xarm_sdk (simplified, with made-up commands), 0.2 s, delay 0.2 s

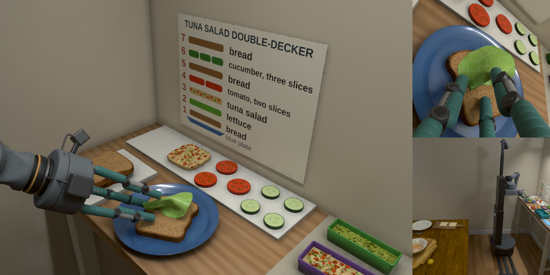R 462 271 47, 78 -28 -56, 53 -20 83, 36. Camera 153 -199 507, 62 62 -49, 71 -70 1
arm.set_servo_cartesian([461.8, 271.2, 46.7, 124.4, -0.2, 69.8])
arm.set_gripper_position(240)

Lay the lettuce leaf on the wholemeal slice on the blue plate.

arm.set_servo_cartesian([463.9, 271.8, 55.6, 124.4, -0.2, 69.8])
